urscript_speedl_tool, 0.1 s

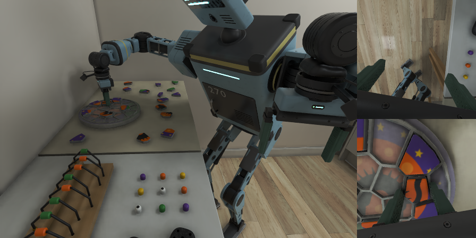R -363 400 921, 1 100 0, -47 0 88, 48. L 234 238 311, 0 100 0, -98 0 20, 110. Base. Camera 439, 1 48 88, 100 -1 0

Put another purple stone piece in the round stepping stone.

speedl(in_tool([0.000, 0.000, -0.070, 0.00, 0.00, 0.00]), a=5) # right
rq_move(125) # right
speedl(in_tool([0.000, 0.000, 0.000, 0.00, 0.00, 0.00]), a=5) # left
rq_move(0) # left
set_base([0.000, 0.000, 0.00])
